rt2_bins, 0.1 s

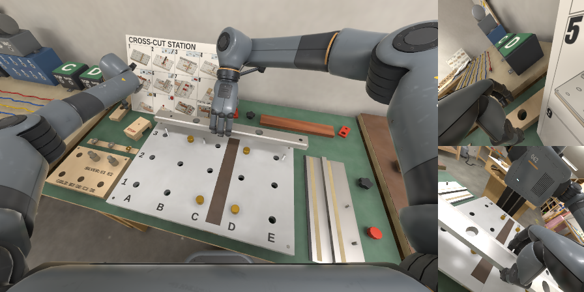R 494 -25 145, -1 1 -100, -97 25 1, 34, tips 16 20 124, 26 70 125, 6 71 125, -15 71 121. L 721 449 45, 1 1 -100, -26 -97 -1, 58, tips 17 -10 123, 27 -84 124, 6 -84 124, -16 -84 121. Base. Head 0 53. Camera 125 0 535, 60 0 -80, 0 -100 0

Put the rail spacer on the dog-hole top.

0 127 133 121 128 128 128 205 128 128 128 128 128 128 128 128 128 128 128 128 128 128 128 128 128 128 102 128 128 128 128 128 128 128 128 128 128 128 128 128 128 128 128 128
